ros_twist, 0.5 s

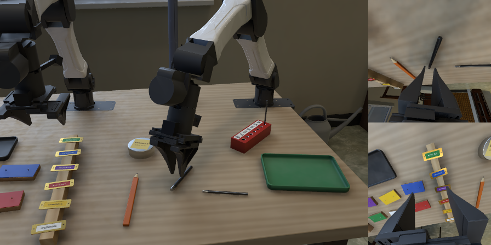R 399 -297 127, -3 -1 -100, 1 100 -1, 75. L 478 3 34, 39 -22 -89, 49 87 0, 21. Camera 1116 -4 502, -88 3 -48, 4 100 0

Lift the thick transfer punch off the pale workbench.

right_twist: {linear: {x: 0.000, y: 0.000, z: 0.000}, angular: {x: 0.00, y: 0.00, z: 0.00}}
right_gripper: {position: 0.075}
left_twist: {linear: {x: 0.004, y: -0.001, z: -0.008}, angular: {x: 0.03, y: 0.05, z: 0.00}}
left_gripper: {position: 0.021}
